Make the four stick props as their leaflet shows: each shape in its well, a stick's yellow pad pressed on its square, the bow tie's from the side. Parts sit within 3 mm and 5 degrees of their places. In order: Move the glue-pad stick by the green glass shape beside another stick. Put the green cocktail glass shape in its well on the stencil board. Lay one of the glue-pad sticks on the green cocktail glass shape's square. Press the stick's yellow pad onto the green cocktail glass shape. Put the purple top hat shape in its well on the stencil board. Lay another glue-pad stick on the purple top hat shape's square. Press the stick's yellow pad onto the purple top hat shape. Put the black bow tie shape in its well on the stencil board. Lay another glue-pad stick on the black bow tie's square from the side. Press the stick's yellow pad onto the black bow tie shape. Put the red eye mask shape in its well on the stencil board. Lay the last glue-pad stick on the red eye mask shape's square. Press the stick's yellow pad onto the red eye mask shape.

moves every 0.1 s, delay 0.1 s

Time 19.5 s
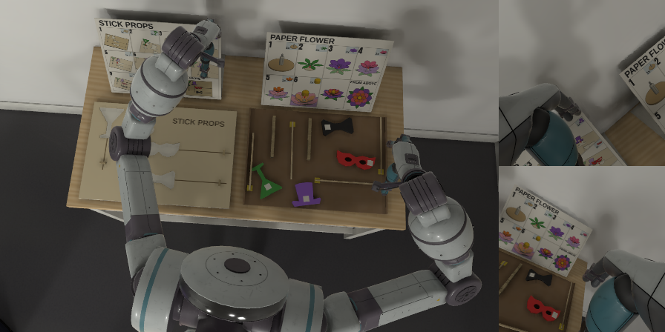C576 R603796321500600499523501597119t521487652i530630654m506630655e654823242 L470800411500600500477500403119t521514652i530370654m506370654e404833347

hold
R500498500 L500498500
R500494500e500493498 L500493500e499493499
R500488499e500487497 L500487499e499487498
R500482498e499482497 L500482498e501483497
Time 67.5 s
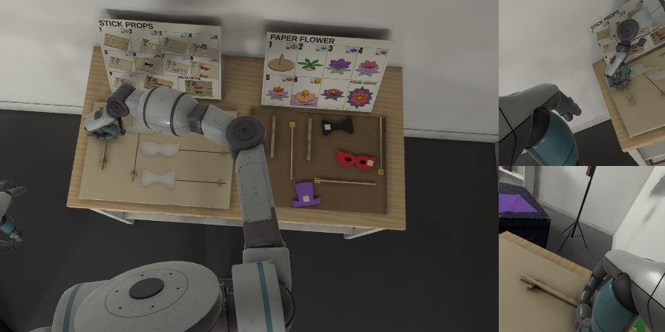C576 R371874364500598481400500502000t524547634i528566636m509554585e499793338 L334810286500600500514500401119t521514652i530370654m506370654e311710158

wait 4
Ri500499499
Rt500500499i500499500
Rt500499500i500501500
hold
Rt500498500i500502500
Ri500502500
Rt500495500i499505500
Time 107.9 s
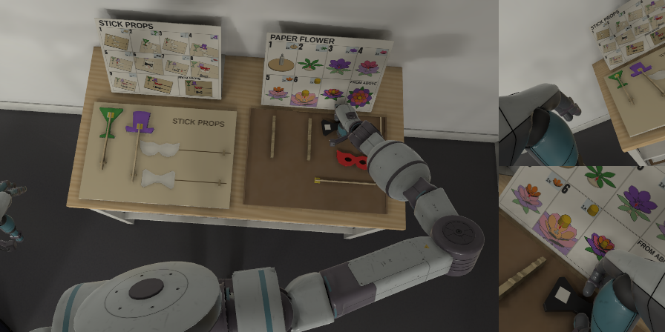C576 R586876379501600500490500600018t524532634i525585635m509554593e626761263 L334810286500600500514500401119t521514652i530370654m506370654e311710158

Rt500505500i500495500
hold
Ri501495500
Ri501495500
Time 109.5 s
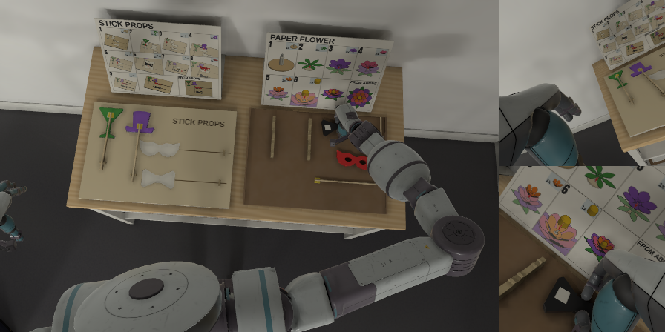C576 R586875379501600500490500600009t524536633i526577635m509554582e627761263 L334810286500600500514500401119t521514652i530370654m506370654e311710158

R500489499
R500487499
R500486500m500502498
R500489501
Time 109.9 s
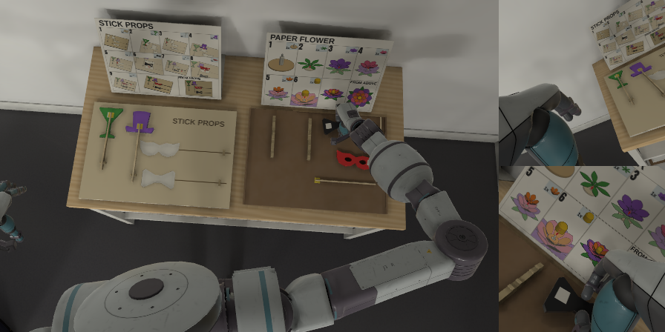C576 R586870378501600500490500600009t524536633i526577635m509554579e628760260 L334810286500600500514500401119t521514652i530370654m506370654e311710158

hold
hold
hold
hold
R498493499500499500500
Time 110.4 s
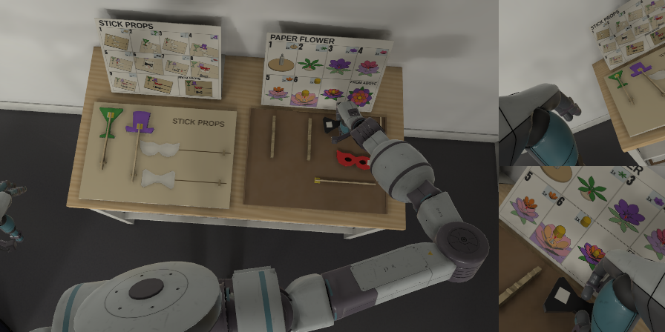C576 R586869379501600500490500600010t524536633i526577635m509556578e628760260 L334810286500600500514500401119t521514652i530370654m506370654e311710158

R495487498500498500500
R486484495500493500500
R477486492500488500500
R467490490500483500500
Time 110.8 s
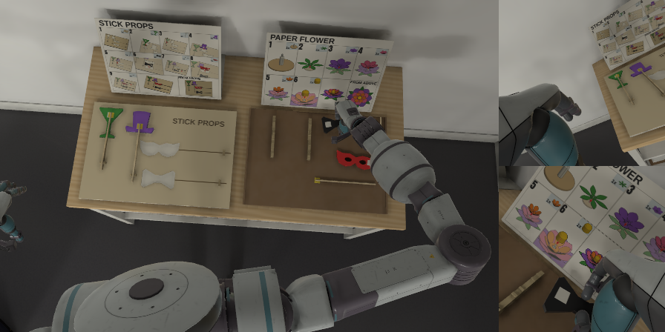C576 R582863377501600500483500598010t524536633i526577635m509556578e629759257 L334810286500600500514500401119t521514652i530370654m506370654e311710158

R460495488500480500500
R455498486500477500500
R453499485499475501500
R452500484499475501500e495495518
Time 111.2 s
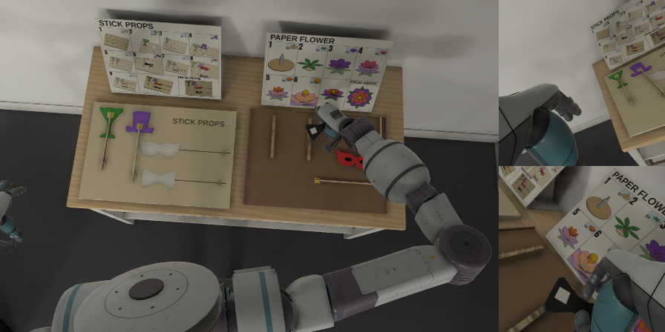C576 R564861372501600500453500588010t524536633i526577635m509556578e628759260 L334810286500600500514500401119t521514652i530370654m506370654e311710158

R451501484500475501500e493496520
R451499485500475500500e492499522
R451501483499475500500e490498526
R451501484499475501500
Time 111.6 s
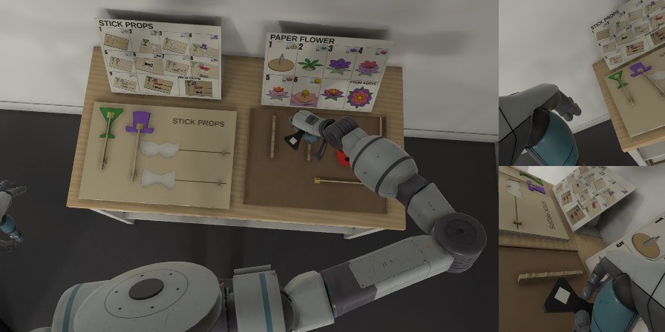C576 R541861364501600501421501561010t524536633i526577635m509556578e624758269 L334810286500600499514500401119t521514652i530370654m506370654e311710158

R452500485499476501500
R451501484499475500500
R451500484499475500500
R451501484499475501500e479500537
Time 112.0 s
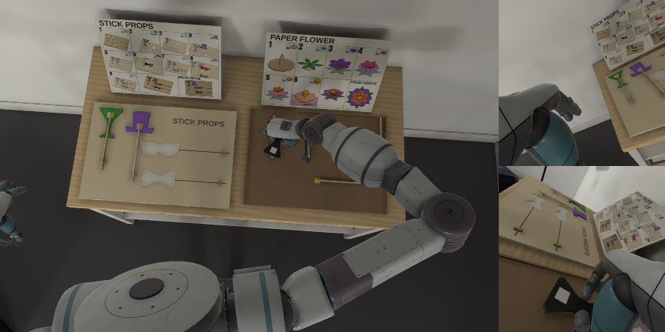C576 R520861357501600501404501528010t524536633i526577635m509556578e618758282 L334810286500600500514500401119t521514652i530370654m506370654e311710158

R451501485499475501500e477499538
R451500485499476500500e474501539
R452500484499476500500e471503539
R452500484499475500500e468505539
